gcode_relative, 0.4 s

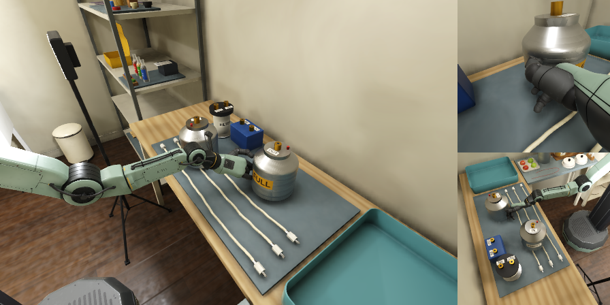R 898 -8 63, 46 42 -79, 67 -74 -1, 0, tips 68 108 81, 26 100 150, 6 61 146, -15 101 145. Base. Camera 494 -622 712, 40 69 -61, 86 -51 -2

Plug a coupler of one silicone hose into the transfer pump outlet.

G91 G1 X26.5 Y-26.3 Z0.1
M100 (index) 0.9 0.0 0.7
M100 (ring) -2.1 -9.6 0.9
M100 (base) 0.2 0.0 -0.1
